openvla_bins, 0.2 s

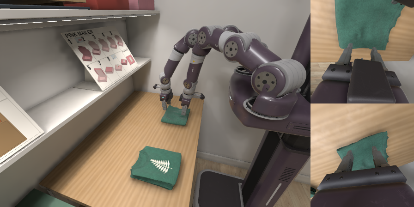R 82 15 1061, 11 77 63, 47 -59 65, 57. L 200 45 1009, -1 75 66, 38 -61 70, 58. Base. Camera 1410, -4 -86 -52

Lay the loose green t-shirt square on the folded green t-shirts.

128 128 128 128 128 128 155 123 132 124 127 127 125 156 128 128 128
